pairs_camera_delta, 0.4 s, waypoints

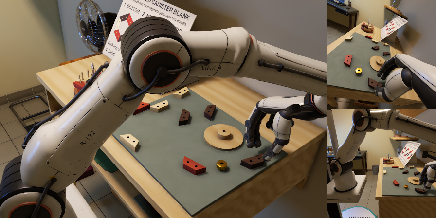R 258 103 901, -18 84 51, -37 -54 76, 34, tips 21 39 176, 34 94 178, 9 94 178, -14 57 94, -31 55 84. Base. Camera 661, 2 -82 -57

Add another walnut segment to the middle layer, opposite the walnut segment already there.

position x=+4 y=+16 z=+10 rotation rx=-0.4 ry=-0.6 rz=-1.0 grip=+1 thumb thumb_x=+0 thumb_y=+0 thumb_z=+0 index index_x=+0 index_y=+0 index_z=+0 little little_x=+0 little_y=+0 little_z=+0 | base forward=+0 left=+0 turn_left=+0.0
